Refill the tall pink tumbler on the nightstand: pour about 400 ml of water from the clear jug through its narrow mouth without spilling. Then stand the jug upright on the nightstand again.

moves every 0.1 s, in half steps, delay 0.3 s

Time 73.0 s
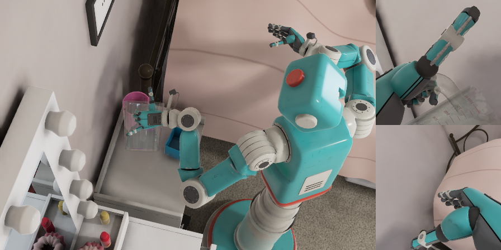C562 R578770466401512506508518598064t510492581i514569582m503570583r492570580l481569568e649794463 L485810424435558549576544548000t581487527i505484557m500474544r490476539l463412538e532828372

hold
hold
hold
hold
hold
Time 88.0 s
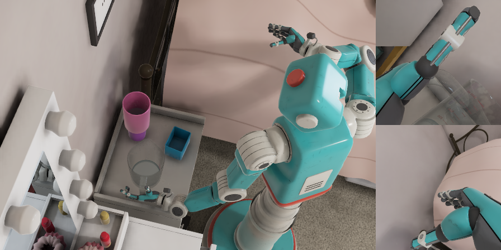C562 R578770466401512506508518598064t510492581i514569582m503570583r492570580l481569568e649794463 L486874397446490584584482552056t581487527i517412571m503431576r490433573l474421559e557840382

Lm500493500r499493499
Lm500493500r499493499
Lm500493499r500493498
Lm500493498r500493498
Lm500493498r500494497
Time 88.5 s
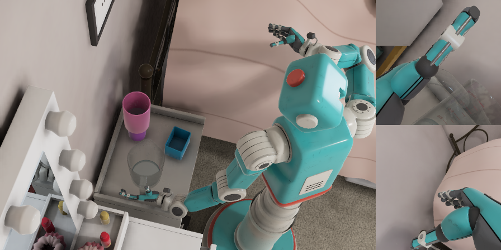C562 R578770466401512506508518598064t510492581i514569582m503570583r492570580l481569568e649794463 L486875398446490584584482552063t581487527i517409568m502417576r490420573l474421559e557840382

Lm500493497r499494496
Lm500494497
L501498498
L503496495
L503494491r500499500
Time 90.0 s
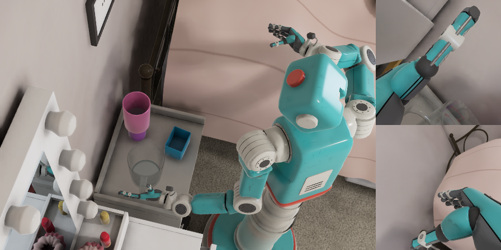C562 R578770466401512506508518598064t510492581i514569582m503570583r492570580l481569568e649794463 L488858394446491584584482552063t581487527i517409568m502403572r489408568l474421559e571838369

L503466495
L503472497
L503480497
L501488498
hold
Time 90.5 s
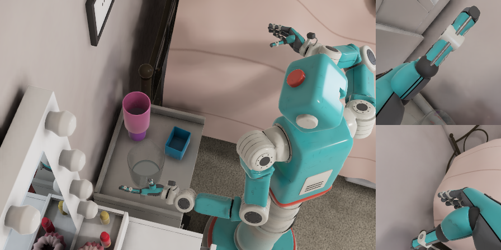C562 R578770466401512506508518598064t510492581i514569582m503570583r492570580l481569568e649794463 L489847393446490584584482552063t581487527i517409568m502403572r489408568l474421559e573836363

hold
hold
hold
hold
hold
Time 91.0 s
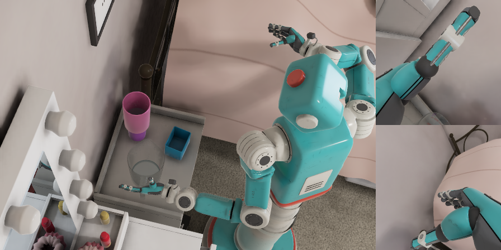C562 R578770466401512506508518598064t510492581i514569582m503570583r492570580l481569568e649794463 L489845393446490584584482552063t581487527i517409568m502403572r489408568l474421559e573835362

hold
hold
hold
hold
hold
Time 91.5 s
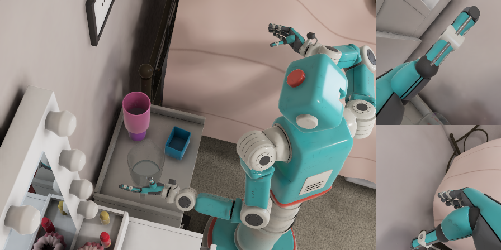C562 R578770466401512506508518598064t510492581i514569582m503570583r492570580l481569568e649794463 L489845393446490584584482552063t581487527i517409568m502403572r489408568l474421559e573835362

hold
hold
hold
hold
hold
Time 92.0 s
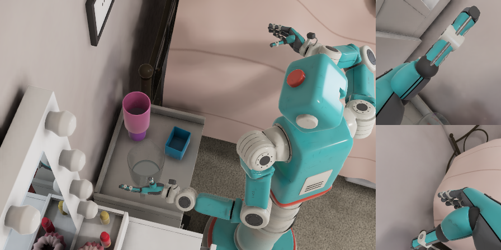C562 R578770466401512506508518598064t510492581i514569582m503570583r492570580l481569568e649794463 L489845393446490584584482552063t581487527i517409568m502403572r489408568l474421559e573835362

hold
hold
hold
hold
hold
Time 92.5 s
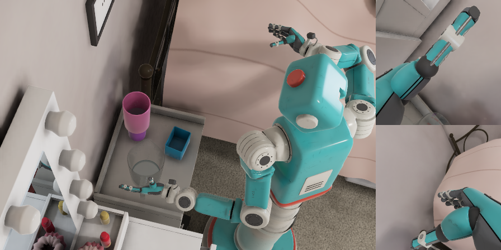C562 R578770466401512506508518598064t510492581i514569582m503570583r492570580l481569568e649794463 L489845393446490584584482552063t581487527i517409568m502403572r489408568l474421559e573835362

done
